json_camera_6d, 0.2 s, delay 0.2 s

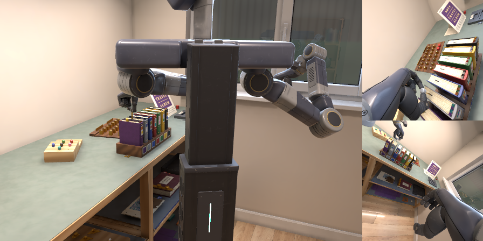R 431 -107 1488, -4 91 40, -72 -31 62, 50, tips 15 14 124, 21 79 125, 4 79 125, -13 80 122, -27 82 109. L -233 -37 1578, -1 95 31, 56 27 -79, 2, tips 18 -34 106, 19 -58 108, 7 -45 63, -10 -43 56, -22 -41 51. Base. Camera 590, 2 -96 -28
{"right": {"position": [0.431, -0.107, 1.488], "rotation": [-0.693, 0.268, -0.669, -0.720, -0.305, 0.624], "gripper": 0.050, "thumb": [0.015, 0.014, 0.124], "index": [0.021, 0.079, 0.125], "middle": [0.004, 0.079, 0.125], "ring": [-0.013, 0.080, 0.122], "little": [-0.027, 0.082, 0.109]}, "left": {"position": [-0.233, -0.037, 1.578], "rotation": [0.831, -0.165, 0.531, 0.556, 0.267, -0.787], "gripper": 0.002, "thumb": [0.018, -0.034, 0.106], "index": [0.019, -0.058, 0.108], "middle": [0.007, -0.045, 0.063], "ring": [-0.010, -0.043, 0.056], "little": [-0.022, -0.041, 0.051]}, "base": [0.000, 0.000, 0.000]}

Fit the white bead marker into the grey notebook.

{"right": {"position": [0.431, -0.108, 1.488], "rotation": [-0.693, 0.267, -0.669, -0.720, -0.304, 0.624], "gripper": 0.050, "thumb": [0.015, 0.014, 0.124], "index": [0.021, 0.080, 0.125], "middle": [0.004, 0.079, 0.125], "ring": [-0.013, 0.080, 0.122], "little": [-0.027, 0.082, 0.109]}, "left": {"position": [-0.233, -0.022, 1.583], "rotation": [0.831, -0.165, 0.531, 0.556, 0.268, -0.787], "gripper": 0.000, "thumb": [0.018, -0.040, 0.104], "index": [0.020, -0.052, 0.106], "middle": [0.007, -0.045, 0.063], "ring": [-0.011, -0.043, 0.056], "little": [-0.021, -0.041, 0.051]}, "base": [0.000, 0.000, 0.000]}
